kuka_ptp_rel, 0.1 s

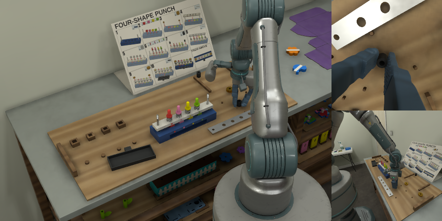R joints 38 36 110 0 33 15, 436 -321 22, 1 0 -100, 81 59 0, 16. Torso joints 191. Base. Camera -482 761 1174, 60 -47 -65, -64 -77 -4

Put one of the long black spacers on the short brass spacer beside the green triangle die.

PTP_REL {A1 -0.01, A2 -0.96, A3 -0.06, A4 -0.01, A5 1.02, A6 0.01}
GRIP(0.0)
